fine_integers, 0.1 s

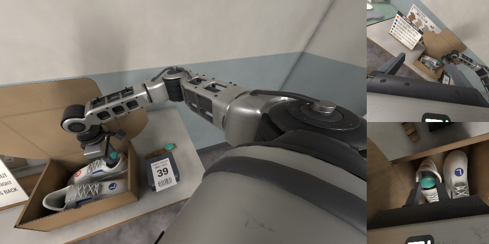R 477 -64 125, 6 -4 -100, -85 52 -7, 36. L 252 303 488, 82 -31 -48, -17 -94 31, 110. Base. Head -48 44. Camera 95 -62 552, 48 -54 -69, -75 -67 0
47743,-6364,12540,-15192,27138,-977,3600,25200,30308,48770,24312,-2,13469,11000,0,0,0,-8416,7598

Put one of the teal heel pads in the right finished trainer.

48025,-6242,10930,-15190,27121,-994,2604,25196,30316,48773,24311,-2,13470,11000,3,3,1,-8403,7597
